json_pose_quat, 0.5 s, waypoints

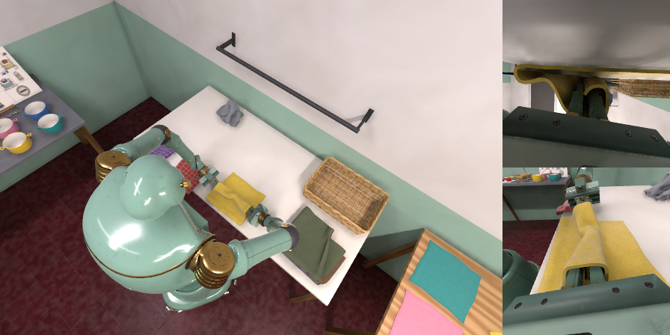R 390 -79 42, 1 93 -37, 98 7 19, 12. L 385 89 39, 0 -93 -38, 98 -7 17, 12. Base. Camera -13 -366 1288, 43 29 -86, 64 -77 6
{"right": {"position": [0.390, -0.079, 0.042], "rotation": [0.351, -0.526, -0.641, -0.435], "gripper": 0.012}, "left": {"position": [0.385, 0.089, 0.039], "rotation": [0.430, 0.638, 0.530, -0.356], "gripper": 0.012}, "base": [0.000, 0.000, 0.000]}

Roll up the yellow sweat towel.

{"right": {"position": [0.390, -0.157, 0.067], "rotation": [0.350, -0.526, -0.641, -0.435]}, "left": {"position": [0.384, 0.167, 0.064], "rotation": [0.429, 0.638, 0.531, -0.356]}}
